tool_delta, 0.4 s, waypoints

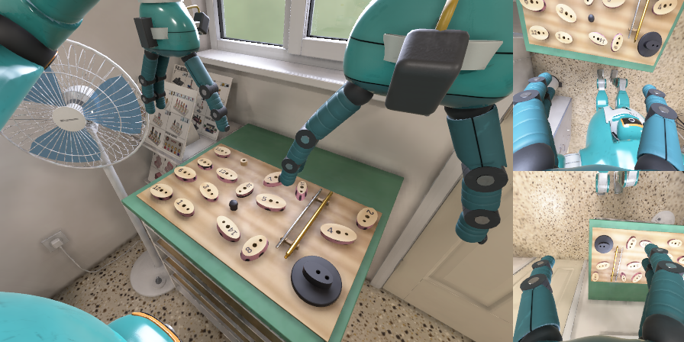R 99 142 147, 0 100 0, -86 0 50, 126, tips 0 -75 146, 12 74 147, -12 74 147. L -118 160 355, 0 100 0, 86 0 -50, 126, tips 0 75 145, 12 -74 147, -12 -74 147. Base. Camera 564, -1 63 78, 100 1 0

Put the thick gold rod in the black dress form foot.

R499500500 L500500500500500500500 B514504474
